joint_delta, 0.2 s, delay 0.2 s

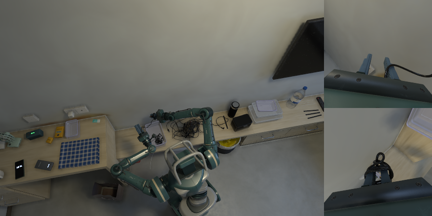R joints 129 24 -144 100 163 11 81, 611 -51 361, 69 57 -44, -57 6 -82, 14. L joints 97 38 -103 126 -24 -95 38, 527 117 499, 92 4 40, 37 -46 -81, 36. Torso joints 151. Base. Camera -240 236 1998, 46 -21 -86, -52 -85 -7

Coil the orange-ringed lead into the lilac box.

R443569582559215238618486 L527537474513487596481500 B500500500
